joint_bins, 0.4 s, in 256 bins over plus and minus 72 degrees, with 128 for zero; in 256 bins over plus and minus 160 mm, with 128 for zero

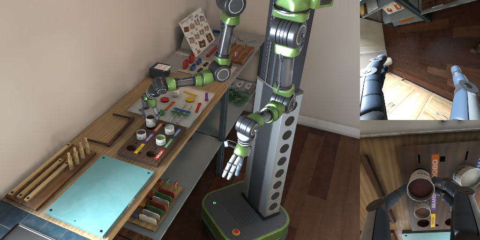R joints 6 0 92 -29 -64 -131, 506 -312 92, -1 1 -100, -66 75 1, 45, tips 0 -31 145, 12 31 146, -12 31 146. L joints 26 -17 121 5 -109 6, 386 358 166, 50 24 -83, -69 -46 -55, 126, tips 0 75 145, 12 -74 147, -12 -74 147. Torso joints 816. Base. Camera 1135 1395 1305, -36 -75 -56, -90 43 0

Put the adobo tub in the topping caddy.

128 128 127 128 129 129 60 128 128 128 128 128 128 128 128 128 128 128 128 128 128 128 255 128 128 128 128 128 128 128 128 128 128 128 128 128
